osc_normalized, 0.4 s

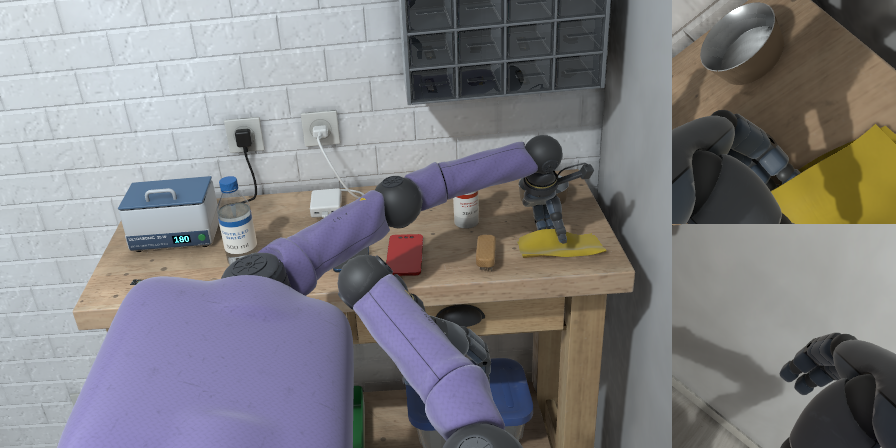R 410 58 128, 0 0 -100, 100 0 0, 83, tips 17 -11 104, 26 92 107, 7 92 107. L 666 578 23, 12 -32 -94, 10 -94 34, 34, tips 27 1 106, 26 -48 107, 7 -48 107. Camera 356 -773 864, -8 86 -50, 99 3 -11

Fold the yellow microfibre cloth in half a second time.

[0.000, 0.000, 0.000, 0.000, 0.000, 0.000, -1.00, 0.000, 0.000, 0.000, 0.000, 0.000, 0.000, 0.000, 0.000, 0.000, -0.013, 0.114, 0.120, 0.231, -0.011, -0.245, 0.18, 0.000, 0.000, 0.000, 0.000, 0.000, 0.000, 0.000, 0.000, 0.000]
